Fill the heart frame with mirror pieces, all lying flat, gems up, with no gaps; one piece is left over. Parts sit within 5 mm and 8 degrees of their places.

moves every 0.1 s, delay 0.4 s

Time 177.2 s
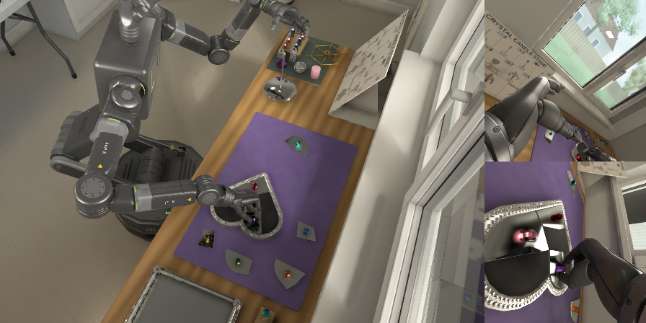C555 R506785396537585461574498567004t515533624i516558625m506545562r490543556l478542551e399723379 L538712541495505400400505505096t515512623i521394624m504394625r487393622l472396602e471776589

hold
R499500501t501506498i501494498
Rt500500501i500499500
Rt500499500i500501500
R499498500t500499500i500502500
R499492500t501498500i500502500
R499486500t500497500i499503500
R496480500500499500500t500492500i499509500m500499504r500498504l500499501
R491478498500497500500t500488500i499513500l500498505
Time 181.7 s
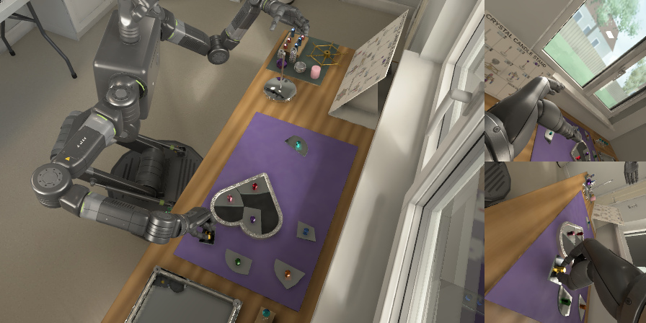C555 R471780381544588483535500594004t515531624i516558626m507544569r490540561l479540555e372720385 L538712541495505400400505505096t515512623i521394624m504394625r487393622l472396602e471776589

R537494526500492499500
R537497526500492499500
R536499526500492499500
R536500526500492500500
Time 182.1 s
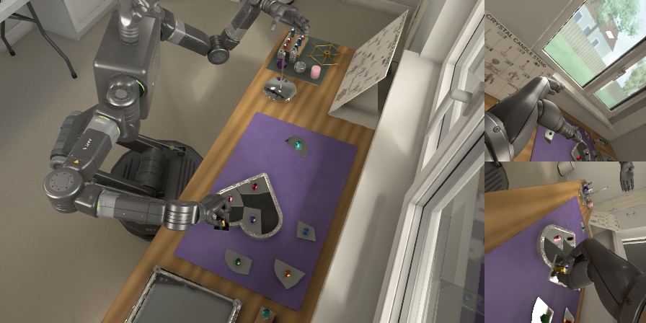C555 R483773389545588487527500596005t515531624i516558626m507544566r490541559l478541553e383721382 L538712541495505400400505505096t515512623i521394624m504394625r487393622l472396602e471776589

R534506524499493500500
R531512522499494499500
R525514518500495499500
R519513515500495500500r500501499
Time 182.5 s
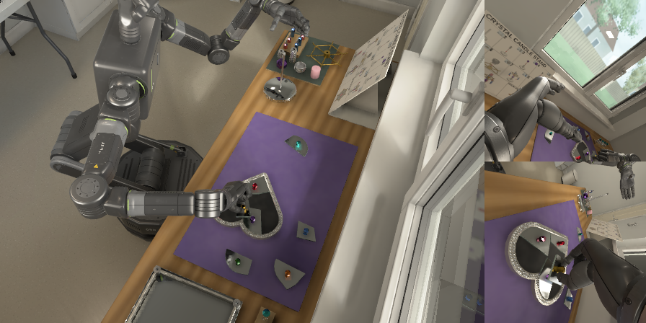C555 R500772400547588493515499599005t515531624i516558626m507544565r490541559l478541553e400723379 L538712541495506400400505505096t515512623i521394624m504394625r487393622l472396602e471776589

R512511510
R507510506
R502508503500499499500
R500505501
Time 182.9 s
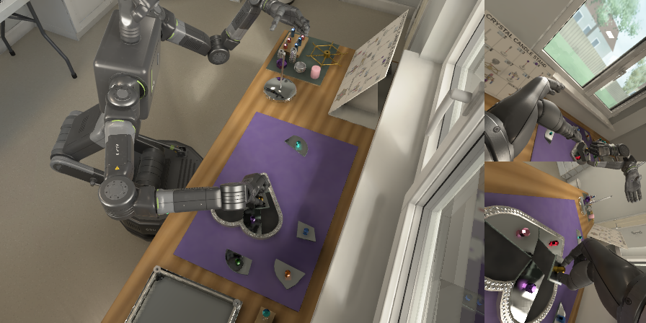C555 R513777409547588497506500600004t515531624i516558626m507544565r490541559l478541553e416727380 L538712541495505400400505505096t515512623i521394624m504394625r487393622l472396602e471776589

R499502500
hold
R499499501
hold
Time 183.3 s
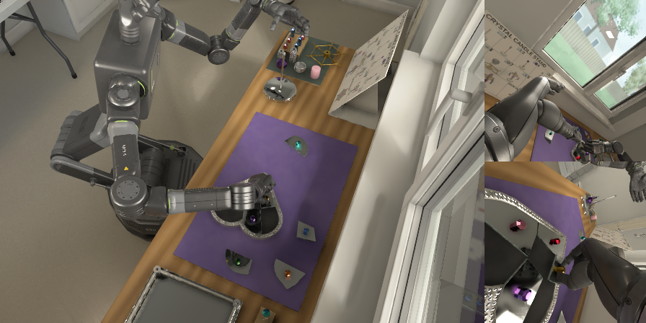C555 R517781412547588499503500600004t515531624i516558626m507544565r490542558l478541553e421728381 L538712541495505400400505505096t515512623i521394624m504394625r487393622l472396602e471776589

hold
R498500501501501500500
R498502502
R498503502501501500500
R499503502
R500503502
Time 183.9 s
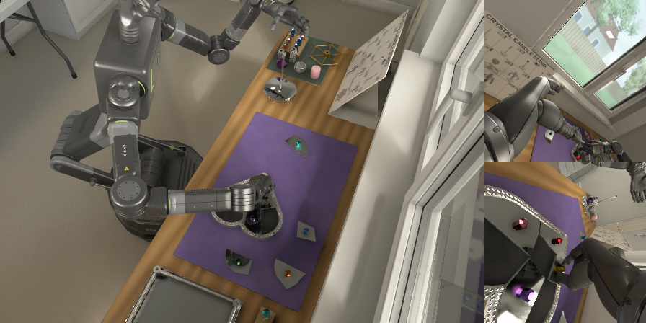C555 R517782412547588499502500600004t515531624i516558626m507544565r490542558l478541553e421729381 L538712541495505400400505505096t515512623i521394624m504394625r487393622l472396602e471776589

R502502504
hold
R500500502
hold
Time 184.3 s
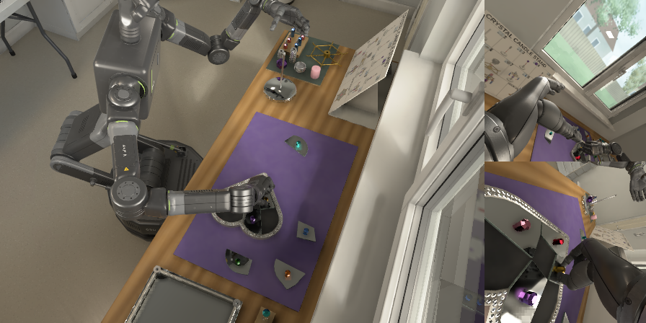C555 R517784412547588500504498600004t515531624i516558626m507544565r490542558l478541553e421729381 L538712541495505400400505505096t515512623i521394624m504394625r487393622l472396602e471776589

Rt501508498
Rt501510498i502491497m500501499l500501499
Rt501511497i502490496m500501498r500501499
Rt501509498i501492497
R499501501t500503499i500497499m500499500l500499500
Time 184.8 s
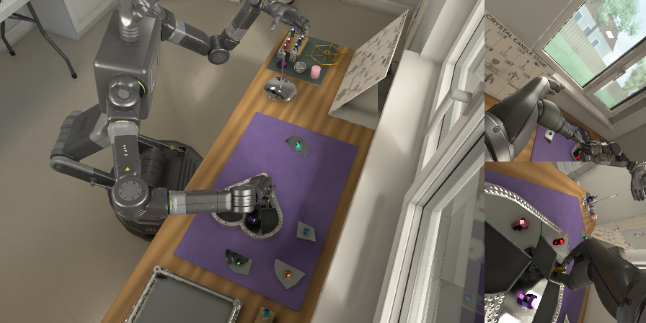C555 R518785413547588500504498600005t515531624i516557626m507545565r490542558l478541552e422729381 L538712541495505400400505505096t515512623i521394624m504394625r487393622l472396602e471776589

Rt500499500i500501500m500499501r500499501l500499501
R499500501t500498500i500501500
R499498501t501498500i500502500m500500501
R499493501t501497500i500503500
R500486502t501494500i499508500m500500502r500500501l501500501
R501480504500499500500t500489500i499513500m500501503r500498503l500500502e503493500
R503477507500497500500i499513500m500501504r500498503l500500503
R506478514499495500500t500495500m499501504r500498503l500500503
R510481522499492500500t500499500m499499505r500500502
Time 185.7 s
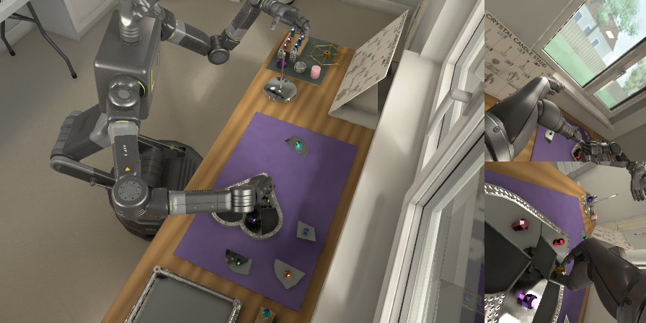C555 R517784413547588500504498600008t515529624i516560625m507544565r490542558l478541553e422729381 L538712541495505400400505505096t515512623i521394624m504394625r487393622l472396602e471776589

R515486530500489499500m500499504r500500502l500500502
R520490537500486499500m500499503r500500502
R522495543500484499500r500500502
R524497546500483499500m500500501r500501503l501499502
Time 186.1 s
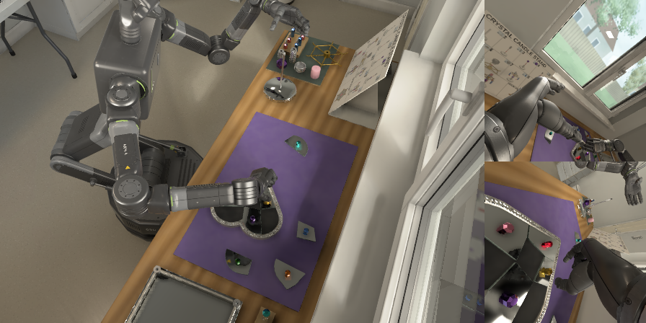C555 R519776416547588501500499600026t515519624i515574625m507545569r490539561l478541556e424727382 L538712541495505400400505505096t515512623i521394624m504394625r487393622l472396602e471776589

R524499546500483499500e544501525
R524498547500482499500l501499501
R524498547500482498500
R524499546500483498500
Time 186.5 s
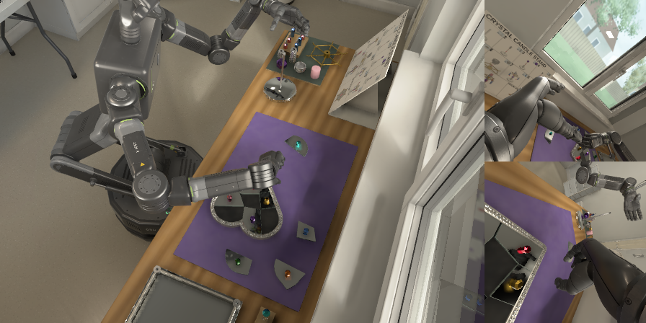C555 R527772431547588511480499598025t515519624i515575626m506544573r490539564l478541558e438728387 L538712541495506400400505505096t515512623i521394624m504394625r487393622l472396602e471776589

R523501544500484499500
R521502541500485499500e538500545
R517508533500488499500e529501541
R513512526500490499500e523504537
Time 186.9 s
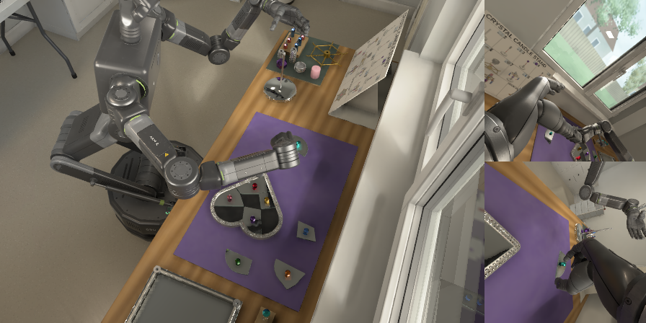C555 R538772452544587523455499589025t515519624i515575626m506544574r490540566l479539559e457729399 L538712541495505400400505505096t515512623i521394624m504394625r487393622l472396602e471776589

R507515516500494499500
R504513509500497499500
R501510503
R499508501
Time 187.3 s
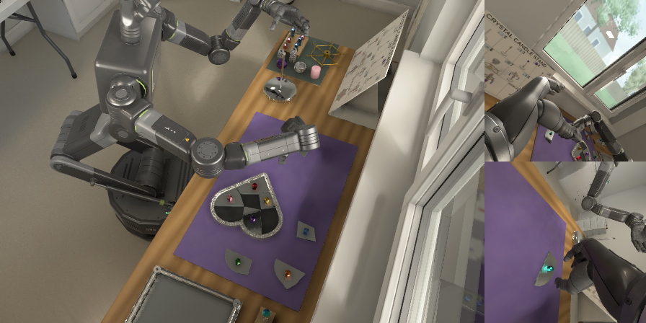C555 R547774469539586532437499577025t515519624i515575625m506544574r490540566l479539559e473730417 L538712541495505400400505505096t515512623i521394624m504394625r487393622l472396602e471776589

R499505500
hold
hold
hold
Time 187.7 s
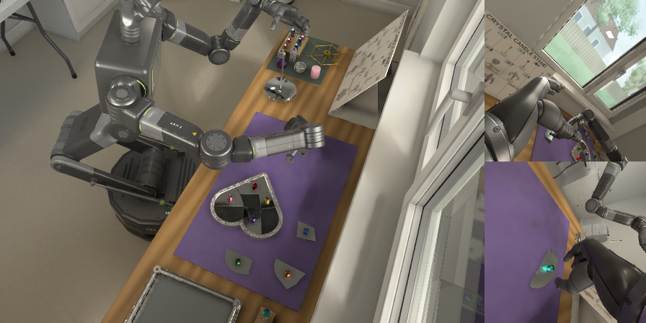C555 R549780474537586535432500573025t515519624i515575626m506544574r490540566l479539559e477733424 L538712541495505400400505505096t515512623i521394624m504394625r487393622l472396602e471776590

hold
hold
R498498499
hold
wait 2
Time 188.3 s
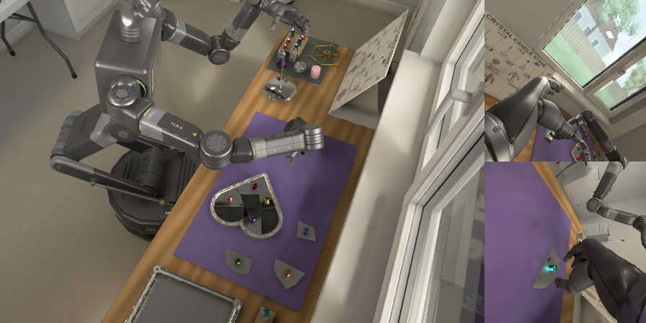C555 R550782474537586535432500573025t515519624i515575626m506544574r490540566l479539559e477734425 L538712541495505400400505505096t515512623i521394624m504394625r487393622l472396602e471776590

R499505500t500505500i500495500
R500511499
R500512499i500494500
R499509500t500504500i500494500
R499506500t500504500i500494500
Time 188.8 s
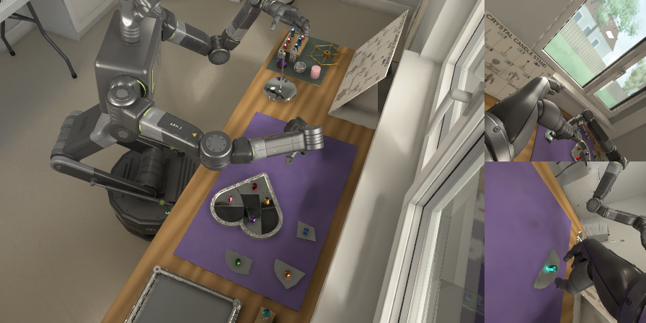C555 R549781474537586535432500573025t515519624i515575625m506544574r490540566l479539559e477734424 L538712541495505400400505505096t515512623i521394624m504394625r487393622l472396602e471776590

R499503500i500494500
Rt499504500i500494500
Rt500504500i501494500
Rt500504500i501494500
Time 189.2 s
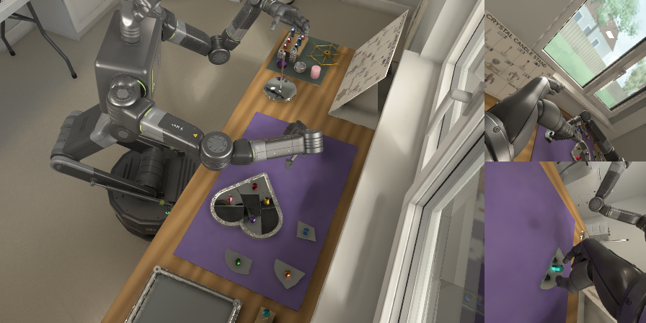C555 R550786473537586535432500573017t515524624i515569626m506544574r490540566l479539559e477736425 L538712541495505400400505505096t515512623i521394624m504394625r487393622l472396602e471776590

Rt500504500i501493500
Rt500504500i500499499
Rt500502500i500500499
R499496499t500505498i501492497r500500499
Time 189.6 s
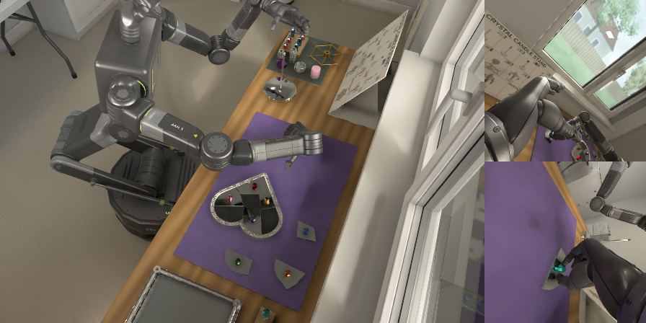C555 R550787473537586535432500573009t515529624i515562626m506544574r490540566l479539559e477737426 L538712541495505400400505505096t515512623i521394624m504394625r487393622l472396602e471776590

R498492500t501509497i502486496m500500497r500500497l500500497
R497485499500501500500t501507498i502488497l501500497
R496480497500503500500t500507498i501492498m500500497r500500497
R492477493500507500500i501493498m500500497r500500497l501501498e490488479
